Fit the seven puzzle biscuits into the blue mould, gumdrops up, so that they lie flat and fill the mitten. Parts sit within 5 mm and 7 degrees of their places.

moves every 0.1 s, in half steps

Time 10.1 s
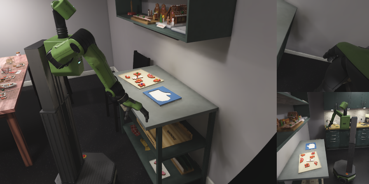C527 R493664493500600500600500495096t515488623i521606624m504606625r487607622e440551477

hold
Rm500498500
Ri498500500m500481499r500489501
Ri496500500m500456485r500458494
Ri495500500m502445462r502437467
Rm502459456r503449447
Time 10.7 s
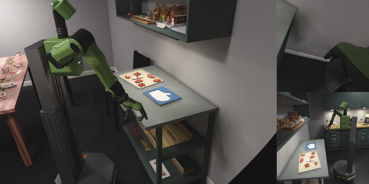C527 R493664493500600500600500495076t515488623i517605624m505553599r488550603e440551477

Ri498500500m502482469r502478457
Rr501496479
Rm500499494r500499493
Rt500501500i500499500m500500495r500500495
R494498488503508495500t500509501i500491501
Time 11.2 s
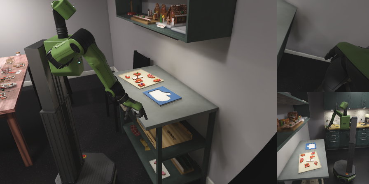C527 R493664493500600500600500494070t515489623i516604624m506543575r490539567e440551477

R487494469506520487500t500513501i500489501
R481492458508528481500t500515501i500485501
R477490452508530481500t500513500i500486500
R477490455508530481500t500513500i500487500
R480490459506532480500t500514500i500488500
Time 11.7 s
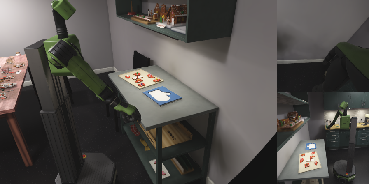C527 R488662482518598505593484468037t515510624i516582625m506543574r490540566e424558462

R480490462505532482500t500513500i500488500
R480490462507530483500t500510500i500488500
R481490460507532483500t500509500i500495500
R481490460507532483500t500502500i500496500
R480490462507532483500t500503500i499497500
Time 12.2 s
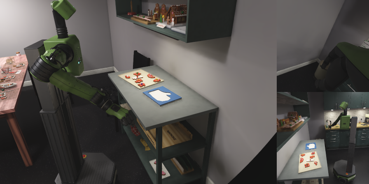C527 R484659471536593503576473441018t515523624i516570625m506543574r490540566e405571452

R482490463506532485500t500501500i500497500
R482492463506532485500t500503499i500497499m500500498r500501498
R483492464506534485500t500502500m500501500r500501500
R483492464505534486500t500503500i500497500m500500499r500500499e452560499
R484494463505534486500t500501500i500499500m500500501r500500501e451568500
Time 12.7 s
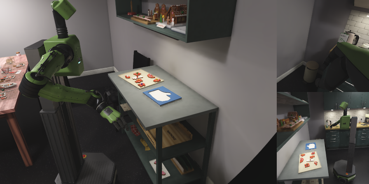C527 R479657460549587495549468419013t515527624i516566625m506543573r490541565e389587449

R486494464505534486500t500502500i500499500m500500499r500500499e448578508
R486494464506534487500t499499500i499502500m500500502r500500501e460578512
R488496465506534487500e470572516
R489496463505534489500t500498500
R491496464507536490500t500499500
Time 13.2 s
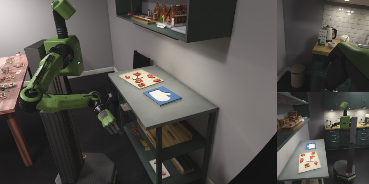C527 R476656450555582483517469407014t515526624i515568625m506543575r490540566e380607452

R491496464507536490500
R491498464507536490500
R489498463507534493500
R491498464507534493500
R492500463507536493500
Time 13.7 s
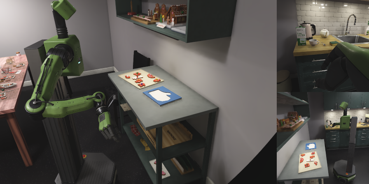C527 R474656440553579470483476404015t515526624i515568625m506543575r490541566e381622457

R493500461509536494500
R492502463509536494500
R493502464509534494500
R493502464509534494500
R493502461508536496500
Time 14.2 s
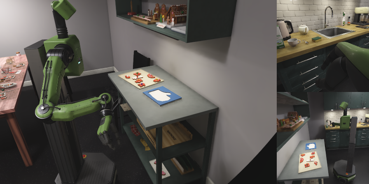C527 R472657430546580461451486414015t515526624i515568625m506543575r490541566e388631462

R493504461509536497500
R493504461511536495500
R492504463509534494500
R492504463509534494500
R492504463511534495500
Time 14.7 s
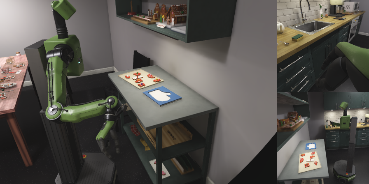C527 R470658419535582455425496434015t515526624i515568625m506543575r490541566e399634466

R490506462511536495500
R490506462511534495500
R489506463509534494500
R488506465509534494500
R486506468511536495500
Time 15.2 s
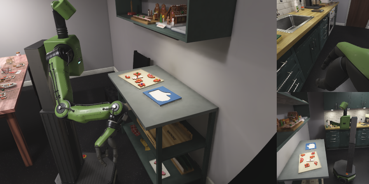C527 R466660408524585453407505462015t515526624i515568625m506543575r490541566e410632467

R486506471511536495500
R485506473511534495500
R481504475511534495500
R480502479511534495500
R478500482511534495500
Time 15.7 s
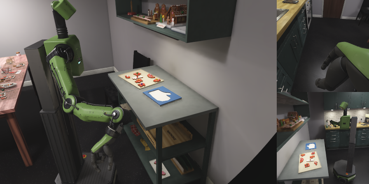C527 R461662402513589457401512496015t515526624i515568625m506543575r490541566e421625467

R482500490508526496500
hold
R497500501500502500500
hold
hold
B500500502
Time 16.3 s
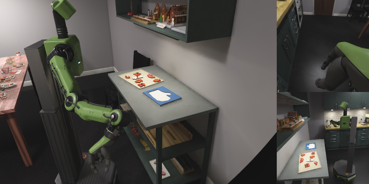C527 R459662401510590458401513504015t515526624i515568625m506543575r490541566e424621467

B500500507
B500500515
B500500524
R503498502 B500500531
B500500537
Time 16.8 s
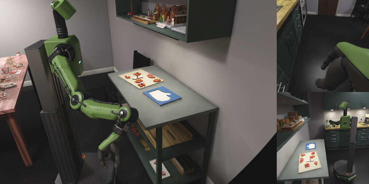C527 R471662407513590458401514498015t515526624i515568625m506543575r490541566e431621471

B500500544
R501500503 B500500550
B500500556
B500500561
B500500566
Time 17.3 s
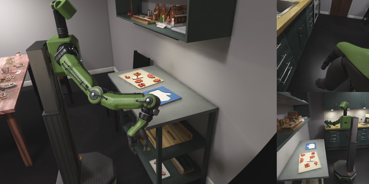C527 R502662430521590462403514478015t515526624i515568625m506543575r490541566e451621485

B500500571
R501498503 B500500575
B500500578
B500500580
B500500582
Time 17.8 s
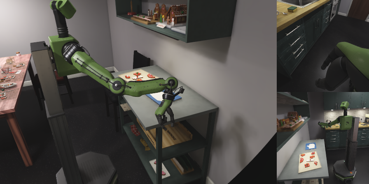C527 R539662474531590469413514452015t515526624i515568625m506543575r490541566e474621511

B500500583
R500500500500498500500 B500500583
B500500583
B500500582
B500500581
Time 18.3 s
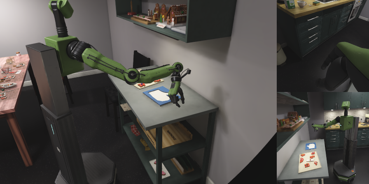C527 R562662531539590481433513427015t515526624i515568625m506543575r490541566e489622546

B500500578
B500500576
B500500573
B500500568
B500500563
